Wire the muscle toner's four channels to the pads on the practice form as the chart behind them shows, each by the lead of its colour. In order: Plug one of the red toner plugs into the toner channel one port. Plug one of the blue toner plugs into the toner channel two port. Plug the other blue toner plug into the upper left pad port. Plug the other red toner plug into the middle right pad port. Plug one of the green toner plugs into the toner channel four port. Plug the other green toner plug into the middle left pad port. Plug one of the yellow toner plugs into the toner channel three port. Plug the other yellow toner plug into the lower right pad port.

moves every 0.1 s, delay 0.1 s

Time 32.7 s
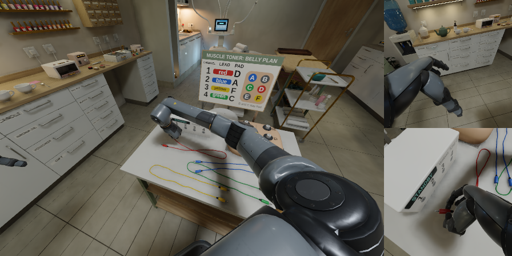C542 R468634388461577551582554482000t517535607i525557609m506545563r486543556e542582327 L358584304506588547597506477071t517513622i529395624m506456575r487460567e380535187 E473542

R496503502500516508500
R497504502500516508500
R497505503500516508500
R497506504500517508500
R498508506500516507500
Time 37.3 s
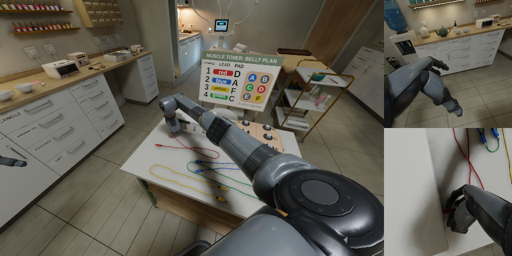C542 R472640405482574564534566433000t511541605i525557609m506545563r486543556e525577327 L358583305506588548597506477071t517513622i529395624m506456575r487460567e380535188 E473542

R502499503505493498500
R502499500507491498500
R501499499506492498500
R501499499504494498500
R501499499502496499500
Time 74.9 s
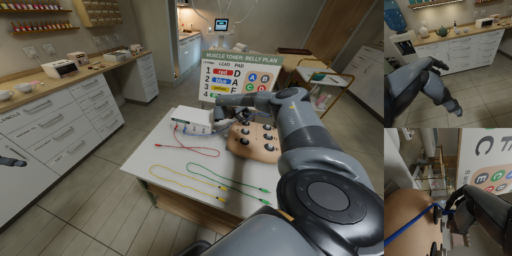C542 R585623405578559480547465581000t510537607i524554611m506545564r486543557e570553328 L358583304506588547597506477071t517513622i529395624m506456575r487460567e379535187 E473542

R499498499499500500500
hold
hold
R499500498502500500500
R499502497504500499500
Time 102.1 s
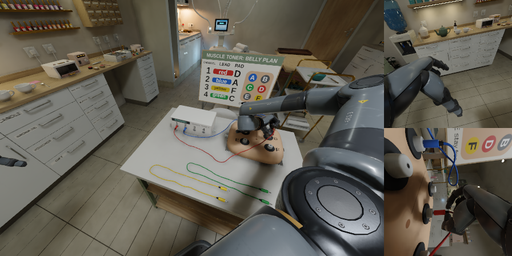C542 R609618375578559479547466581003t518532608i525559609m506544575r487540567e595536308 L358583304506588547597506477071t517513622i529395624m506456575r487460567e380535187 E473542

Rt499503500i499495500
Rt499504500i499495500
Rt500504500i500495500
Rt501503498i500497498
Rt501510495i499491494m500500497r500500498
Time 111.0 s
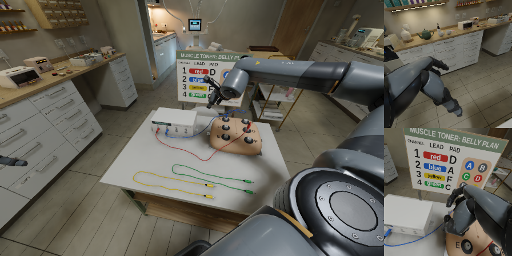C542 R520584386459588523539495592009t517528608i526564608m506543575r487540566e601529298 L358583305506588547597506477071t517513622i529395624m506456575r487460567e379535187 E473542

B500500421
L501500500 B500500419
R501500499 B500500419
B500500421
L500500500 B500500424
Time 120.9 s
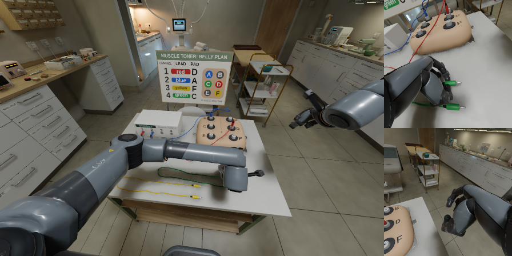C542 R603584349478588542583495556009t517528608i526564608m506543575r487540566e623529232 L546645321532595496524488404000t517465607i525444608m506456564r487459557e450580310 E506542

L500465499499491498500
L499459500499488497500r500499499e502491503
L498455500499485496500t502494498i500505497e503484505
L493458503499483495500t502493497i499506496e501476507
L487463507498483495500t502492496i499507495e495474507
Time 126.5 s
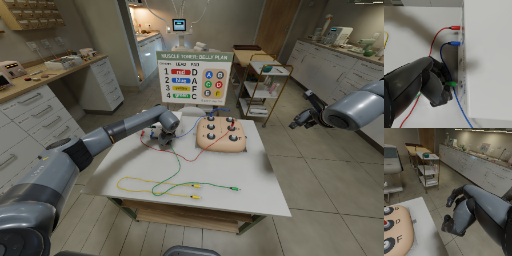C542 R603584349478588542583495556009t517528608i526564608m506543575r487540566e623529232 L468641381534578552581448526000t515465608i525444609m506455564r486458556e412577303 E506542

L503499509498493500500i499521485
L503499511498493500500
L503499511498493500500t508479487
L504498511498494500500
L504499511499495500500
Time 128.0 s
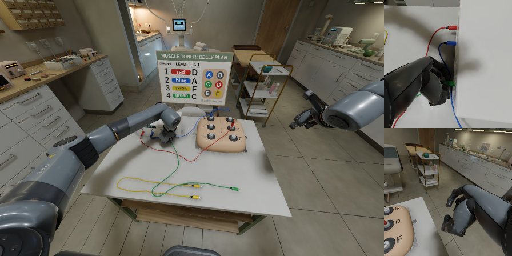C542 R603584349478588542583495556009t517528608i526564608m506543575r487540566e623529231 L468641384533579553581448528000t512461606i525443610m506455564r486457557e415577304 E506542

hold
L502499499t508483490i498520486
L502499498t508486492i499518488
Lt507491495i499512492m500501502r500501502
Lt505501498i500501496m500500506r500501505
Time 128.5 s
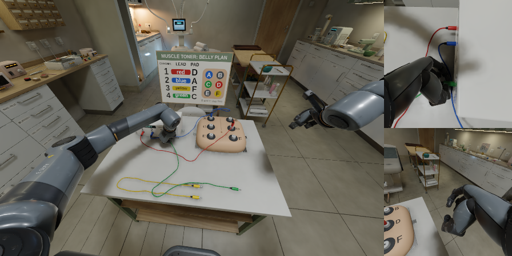C542 R603584349478588542583495556009t517528608i526564608m506543575r487540566e623529232 L468641384533578553581448527000t513462607i525443610m506455564r486457556e415577304 E506542

Lt503508500i500494498m500502508r500502509
L500499499t504509500i501492499m500501508r500501508
Lt503509501i501493500m500500505
Lt501504501i500496501m500500503
Li500499500m500500502
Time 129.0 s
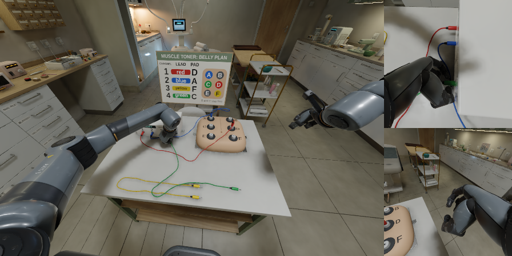C542 R603584349478588542583495556009t517528608i526564608m506543575r487540566e623529232 L469641384533578553581448527009t518472607i526435608m506456573r487459566e414577304 E506542

Lt499499500i500501500
Li500501500
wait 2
L497495498500502500500
L495487495500503500500t500501500
L493474492501506502500t501500500
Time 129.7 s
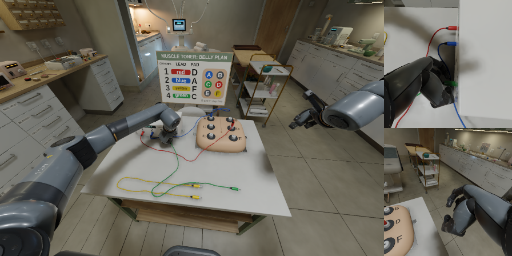C542 R603584349478588542583495556009t517528608i526564608m506543575r487540566e623529232 L468640384534578552581448526009t517471608i526436609m506457575r487459566e413577304 E506542

L493463491501510503500t501500500e482487494
L495455492501514504500t500499500e482483494
L501455492501516504500
L512463488501517505500
L522475481501518505500
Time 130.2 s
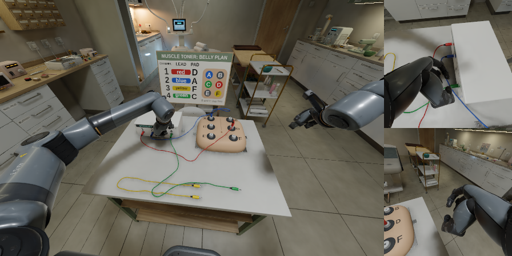C542 R603584349478588542583495556009t517528608i526564608m506543575r487540566e623529232 L466621379539579547587452508008t517471607i526436609m506456575r487459566e405568301 E506542

L531487474501518505500
L535493469502517505500
L538497466502517505500
L539499465501518505500
L541500464501518505500
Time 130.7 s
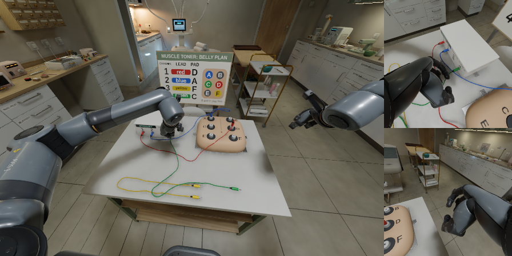C542 R603584349478588542583495556009t517528608i526564608m506543575r487540566e623529232 L482614364545582535589461478008t517471607i526436609m506456575r487459566e405565302 E506542

L540500465501517505500
L540500465501517505500
L540499465501517504500
L540500464501517504500
L541500464502518505500
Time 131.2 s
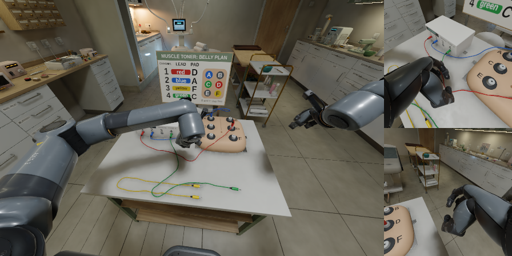C542 R603584349478588542583495556009t517528608i526564608m506543575r487540566e623529232 L503614345546586522581470449008t517471607i526436609m506456575r487459566e415565308 E506542

L540500465502518505500
L540499465501517505500e534501510
L540499465501517505500e537503508
L540500465501517505500
L537504467501517504500
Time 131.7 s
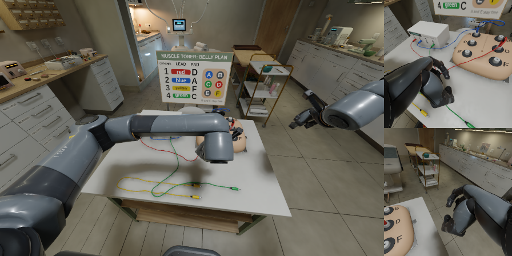C542 R603584349478588542583495556009t517528608i526564608m506543575r487540566e623529232 L525614325543590510562479425008t517471607i526436609m506456575r487459566e433565313 E506542

L533508471502518504500
L527516477502518504500
L520525483501518505500
L511536491501517505500
L504543497501516504500
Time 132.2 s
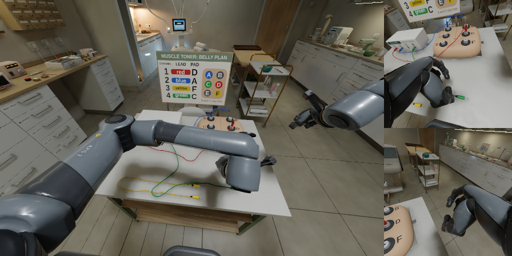C542 R603584349478588542583495556009t517528608i526564608m506543575r487540566e623529232 L541621311537593500536486408008t517471607i526436609m506456575r487459566e448566314 E506542

L501543500501513503500e496515497
L499538500501510502500e497516496
L499528500501506501500
L499519500
L500509500
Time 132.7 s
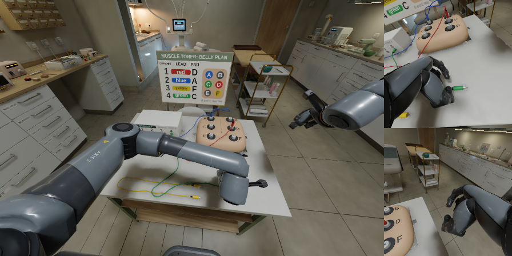C542 R603584349478588542583495556009t517528608i526564608m506543575r487540566e623529232 L542641310530595494516489402008t517471607i526436609m506456575r487459566e449572313 E506542

L500503500
hold
hold
hold
L502503499
L504508499
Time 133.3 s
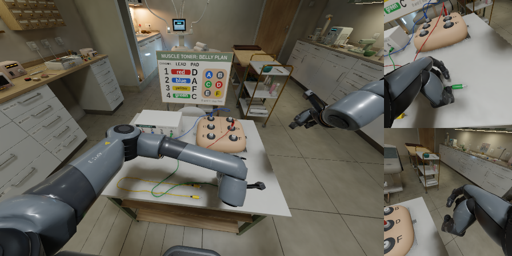C542 R603584349478588542583495556009t517528608i526564608m506543575r487540566e623529232 L542644310531595494516489402008t517471607i526436609m506456575r487459566e449573313 E506542

L506512499
L506514499
L505512499
L502510500
L501508500
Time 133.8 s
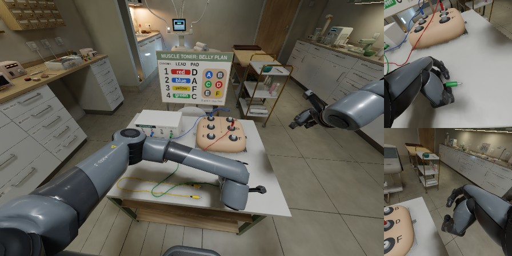C542 R603584349478588542583495556009t517528608i526564608m506543575r487540566e623529232 L545650309530595494516489402008t517471607i526436609m506456575r487459566e452576311 E506542

L500507500
Lt500501500
Lt500496501i500503502
hold
hold
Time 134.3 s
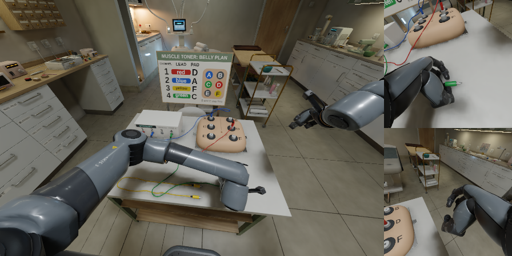C542 R603584349478588542583495556009t517528608i526564608m506543575r487540566e623529232 L545651310531595495516490402006t517470607i525438608m506456575r487459566e453577311 E506542

Lt500498500i500504501
Lt500498500
Li500504501
Lt499502500i500499501
Lt500499500i500501500m500500499
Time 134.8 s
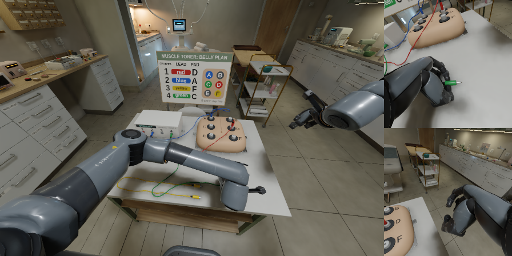C542 R603584349478588542583495556009t517528608i526564608m506543575r487540566e623529232 L545651310531595495516490402001t518467607i525442608m506456575r487459566e453577311 E506542

Lt500496499i500503499m500500497r500500497
Lt501494498i500505498
Lm500500497r500500497
Lt500494499m500500497r500500497
Lm500500497
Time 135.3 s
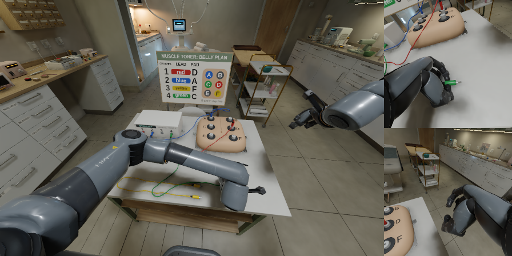C542 R603584349478588542583495556009t517528608i526564608m506543575r487540566e623529232 L545651310531595495516490402000t518466606i525443606m506456572r487459563e453577311 E506542

hold
Lt500495499i499505499m500500497r500500497
L499502500t500493498i499507498m500500497
L499496500t500492498m500500497
L499488499500500502500t501491497i499508497m500500497r500499498
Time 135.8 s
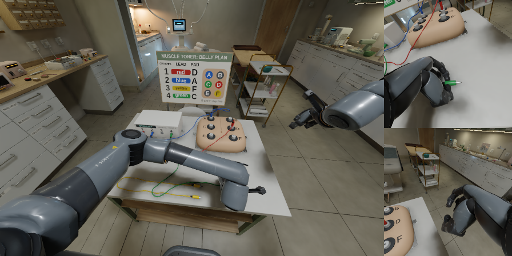C542 R603584349478588542583495556009t517528608i526564608m506543575r487540566e623529232 L545651310531595495516489402000t517466606i525444607m506456567r487459559e453577311 E506542

L500478500501501503500t502492497
L500471500503503504500t502495498i500505498m500499498r500499498
L500466499505504507500t502496499i500504499r500499499
L501461501506505510500m500499499r500499499e512477504
L501458502507507512500t502495498i500505498
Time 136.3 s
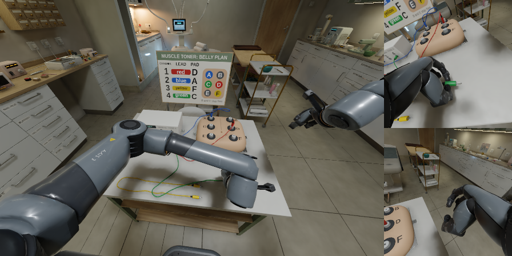C542 R603584349478588542583495556009t517528608i526564608m506543575r487540566e623529232 L545637310522597499512496401000t517466607i525443609m506455564r486458557e455569313 E506542

L499460507509508513500t501494497i499506496
L497466515509508514500t501492497i499507496
L496474525509508514500t501493497i499506497
L494481533509508513500t502496498i500504498
L492488540509508513500t502496498e497483501
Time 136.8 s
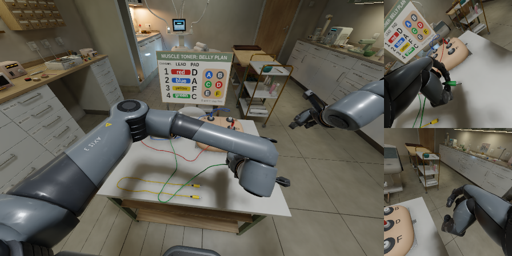C542 R603584349478588542583495556009t517528608i526564608m506543575r487540566e623529232 L542619318499599513497513401000t517465607i525444609m506455563r486457556e460554314 E506542

L491492546509508513500
L490495549509508513500t501495498
L490496550509508513500t501493497i499506496
L490497549509507513500t501492497i499507496
L490496549509507513500t502491496i500508495
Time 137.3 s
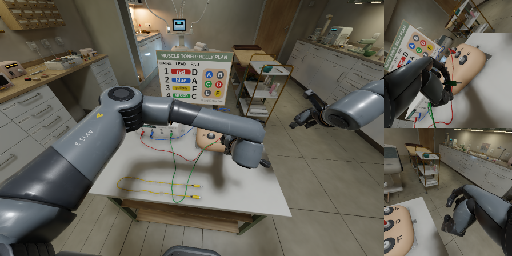C542 R603584349478588542583495556009t517528608i526564608m506543575r487540566e623529232 L537615344479593531477526406000t517466607i525444608m506455563r486457556e458545315 E506542

L490496550509508513500t502490496i499509495e497497500
L490496550509509513500t502490495e499497500
L489497549510508513500t502489495i499510494e501496499
L490497549510508513500e502499499
L490497549509508513500
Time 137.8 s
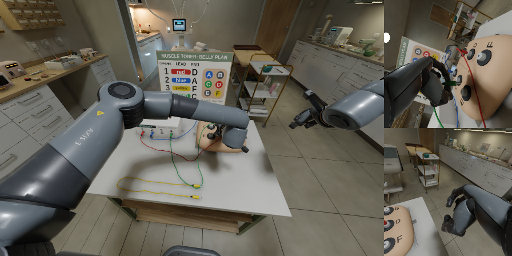C542 R603584349478588542583495556009t517528608i526564608m506543575r487540566e623529232 L531613372463578549457533416000t517465607i525444608m506455563r486457556e458543314 E506542

L490498549509508512500e509497498
L490501546509508512500e511498497
L492505540508508510500e516500497
L494509529505505507500e516502496
L497512514503503504500e514504497
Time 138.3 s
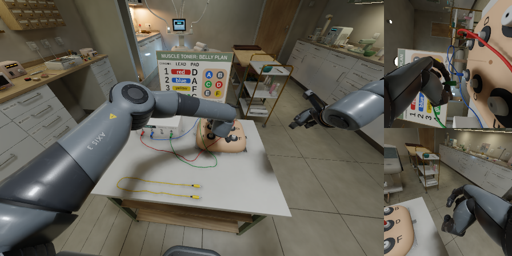C542 R603584349478588542583495556009t517528608i526564608m506543575r487540566e623529232 L526613396455561566439533428000t516465607i525444608m506455563r486457556e464543313 E506542

L500511504e507505498
Lt503491496i499509495e502502499
Lt503495498i500506497
Lt503496499i500505498
hold
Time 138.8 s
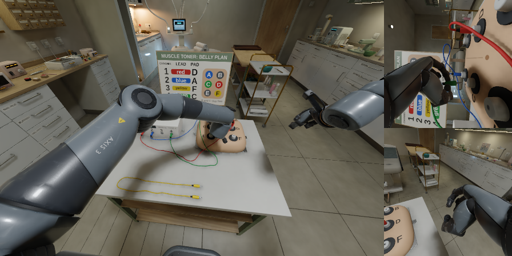C542 R603584349478588542583495556009t517528608i526564608m506543575r487540566e623529232 L525616399455559567437533430000t517465607i525444609m506455563r486457556e468544312 E506542

Lt501495498
hold
hold
L500504500
L500508500
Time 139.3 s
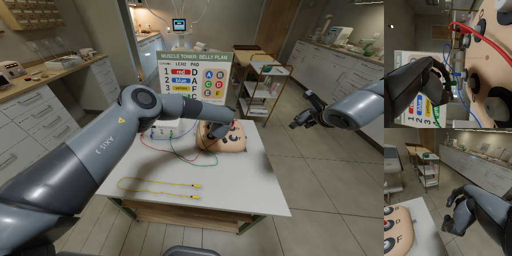C542 R603584349478588542583495556009t517528608i526564608m506543575r487540566e623529232 L525616399455559567437533429000t518466608i525444609m506455563r486457556e467544312 E506542

L500509500
L500507500
L500506500
L500504499
L502502498
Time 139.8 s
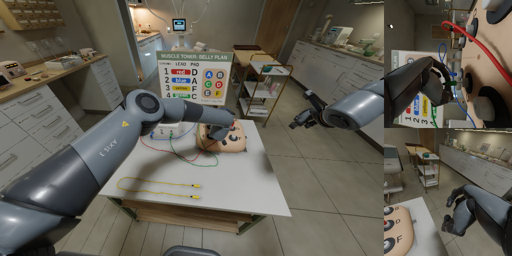C542 R603584349478588542583495556009t517528608i526564608m506543575r487540566e623529232 L525620399455559567437533429000t517466608i525444609m506455563r486457556e469547312 E506542

L503501496
L504500494i500506497
L504500494t502493497i499507496
Lt502492497i499508495
L502501499t502495498i499505497
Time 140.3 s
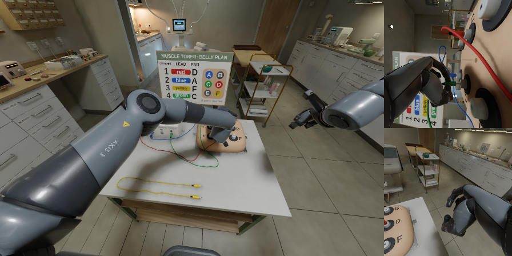C542 R603584349478588542583495556009t517528608i526564608m506543575r487540566e623529232 L527620397455559567437533429000t517466608i525444609m506455563r486457556e469547312 E506542

Lt501494497
Li500506497
L500500500t502493497i500507497
Lt502494497i500505497
hold
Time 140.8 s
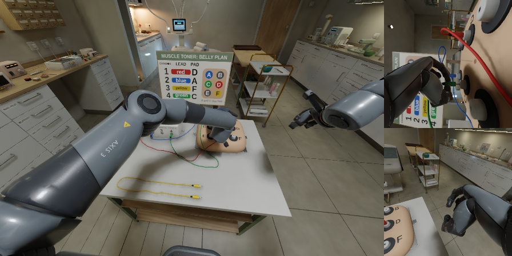C542 R603584349478588542583495556009t517528608i526564608m506543575r487540566e623529232 L527620397455559567437533429000t516466608i525444609m506455563r486457556e470547312 E506542

hold
L500502500501500498500t502491496i499508496r500500501
L500505499503500496500t502489495i499510494
L499509499504500494500t503487494i499512493
L499511499504500493500t504486493i499513492
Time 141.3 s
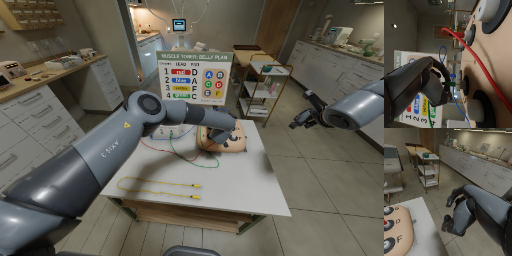C542 R603584349478588542583495556009t517528608i526564608m506543575r487540566e623529232 L527621397457558569439537431000t515465607i525444609m506455563r486457557e470548312 E506542

L498513499504500493500t505484492i499515490r500500499
L499514499504500494500t506482490i499517488
L499515499503501495500t507481489i498519486
L499516499501501496500t508480489i498521485
L498515498500500498500t509481489
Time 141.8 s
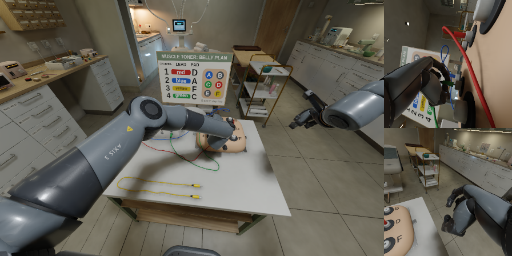C542 R603584349478588542583494556009t517528608i526564608m506543575r487540566e623530232 L527624398464557574443550434000t511461606i525444609m506455563r486457556e469551313 E506542

hold
L498508498498500502500i498522485
L499506498496500505500
L501503499494500508500
L502500499493500509500
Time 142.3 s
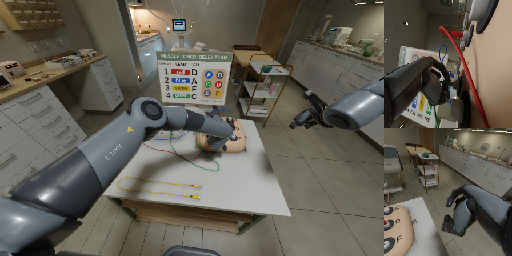C542 R603584349478588542583495556009t517528608i526564608m506543575r487540566e623529232 L527625397462558572442546433000t511461606i525444609m506455564r486457556e469551312 E506542

L501498499494501508500
L501498499496501506500t509480488i498522484
L500498499498500503500
hold
hold
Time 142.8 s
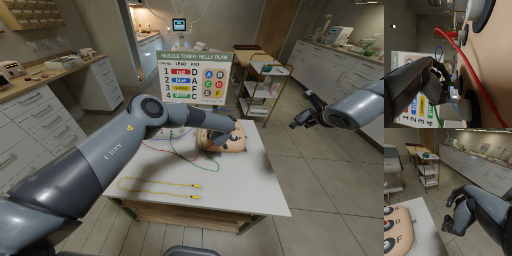C542 R603584349478588542583495556009t517528608i526564608m506543575r487540566e623529231 L527624397457559568438535430000t512461607i525444610m506455563r486457556e470550311 E506542

L499498499t508483490i498520486
L499497499t508485492i499518488
Lt507491495i499512492m500500502r500501502
Lt505501499i500501497m500500506r500501505
Lt504508501i501493499m500501510r500502509
Lt504509501i501492499m500501508r500502508
Lt503508501i501492500m500500505r500501505
